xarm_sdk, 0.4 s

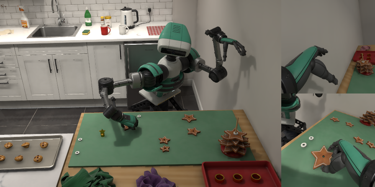R 221 -538 26, -33 27 -91, 64 77 0, 40, tips 16 10 124, 15 86 125, 6 44 74, -10 40 66, -21 39 60. L 546 4 391, 51 -38 -77, -84 -6 -53, 96, tips 15 12 123, 21 -106 124, 4 -106 125, -12 -107 122, -28 -104 102. Base. Camera 1372 -1542 1093, -63 60 -49, 70 71 -3
right.set_servo_cartesian([221.5, -538.1, 26.4, -179.8, -25.1, 140.5])
right.set_gripper_position(356)
right.move_thumb(15.9, 9.5, 124.3)
right.move_index(14.9, 85.7, 125.3)
right.move_middle(6.2, 43.9, 74.1)
right.move_ring(-9.9, 40.0, 65.7)
right.move_little(-21.5, 38.9, 59.8)
left.set_servo_cartesian([545.9, 4.3, 390.9, -145.3, -20.9, -99.6])
left.set_gripper_position(850)
left.move_thumb(15.2, 12.0, 123.1)
left.move_index(21.1, -105.7, 124.2)
left.move_middle(4.0, -106.3, 125.3)
left.move_ring(-12.5, -106.9, 121.5)
left.move_little(-28.1, -104.4, 102.2)
base.move(0.0, 0.0, 0.0)

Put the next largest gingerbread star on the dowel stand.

right.set_servo_cartesian([221.0, -538.7, 25.2, -179.7, -25.2, 140.4])
right.set_gripper_position(180)
right.move_thumb(15.5, 22.2, 123.6)
right.move_index(15.6, 73.5, 124.6)
right.move_middle(6.2, 43.9, 71.1)
right.move_ring(-9.9, 41.0, 63.7)
right.move_little(-21.5, 39.9, 57.8)
left.set_servo_cartesian([546.0, 3.7, 391.0, -145.4, -20.9, -99.6])
left.move_thumb(15.1, 12.0, 123.1)
